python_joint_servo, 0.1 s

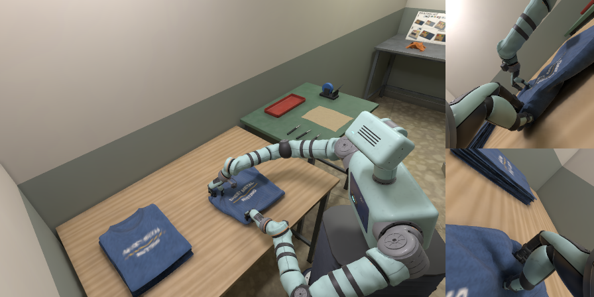R joints 64 47 -45 72 68 -69 49, 682 -249 17, 0 0 -100, 100 9 0, 23, tips 9 6 104, 18 39 104, 3 43 106. L joints 69 32 -79 104 3 -49 95, 516 -98 28, 41 -40 -82, -59 57 -57, 1, tips 17 -28 105, 18 -43 106, 3 -40 105. Torso joints 189. Base. Camera 519 679 1027, 9 -79 -61, -100 -6 -7
right.servo_j([1.114, 0.813, -0.780, 1.250, 1.184, -1.210, 0.854])
right.gripper.move(0.023)
right.move_thumb(0.009, 0.006, 0.104)
right.move_index(0.018, 0.039, 0.104)
right.move_middle(0.003, 0.043, 0.106)
left.servo_j([1.211, 0.567, -1.375, 1.807, 0.044, -0.855, 1.657])
left.gripper.move(0.001)
left.move_thumb(0.017, -0.028, 0.105)
left.move_index(0.018, -0.043, 0.106)
left.move_middle(0.003, -0.040, 0.105)
torso.move(0.189)
base.move(0.000, 0.000, 0.000)

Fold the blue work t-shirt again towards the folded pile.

right.servo_j([1.108, 0.811, -0.781, 1.257, 1.173, -1.204, 0.863])
right.gripper.move(0.016)
right.move_thumb(0.013, 0.012, 0.105)
right.move_index(0.017, 0.038, 0.104)
right.move_middle(0.003, 0.039, 0.105)
left.servo_j([1.212, 0.567, -1.375, 1.806, 0.045, -0.855, 1.657])
left.gripper.move(0.000)
left.move_thumb(0.017, -0.062, 0.087)
left.move_index(0.015, -0.018, 0.092)
left.move_middle(0.005, -0.029, 0.098)
